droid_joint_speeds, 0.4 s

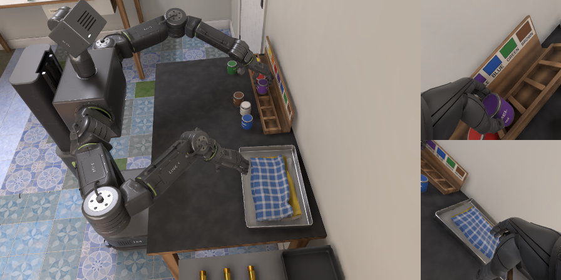R joints 122 74 -120 124 64 -61 58, 500 -291 151, 5 0 -100, 100 0 5, 72, tips 13 -3 104, 17 82 105, 3 82 105, -11 82 102, -23 82 89. L joints 95 33 -109 70 73 -40 41, 702 185 75, 8 -1 -100, -98 16 -8, 39, tips 13 -13 105, 18 -66 106, 3 -64 106, -11 -58 102, -23 -60 92. Torso joints 635. Base. Camera 431 -829 998, 1 62 -79, 100 -8 -5

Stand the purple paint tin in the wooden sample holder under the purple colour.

[0.00, 0.00, 0.00, 0.00, 0.00, 0.00, 0.00, 0.10, 0.000, 0.000, 0.000, 0.000, 0.000, 0.000, 0.000, 0.000, 0.000, 0.000, 0.000, 0.000, 0.000, 0.000, 0.000, 0.00, 0.00, 0.00, -0.01, 0.00, 0.00, -0.01, 0.70, -0.003, 0.009, 0.003, -0.002, -0.004, 0.001, -0.001, -0.002, 0.001, 0.000, 0.000, 0.000, 0.000, 0.000, 0.000, 0.000, 0.000, 0.000, 0.000]
